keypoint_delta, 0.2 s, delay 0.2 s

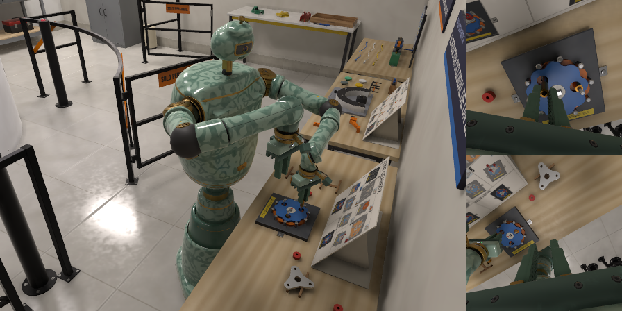R 170 623 877, 1 100 0, -71 1 -70, 22. L 303 874 1054, 1 100 0, -85 1 -53, 14. Base. Camera 968, 2 54 84, 100 -4 0

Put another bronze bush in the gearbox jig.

L500520500512499507489499492 B500500500
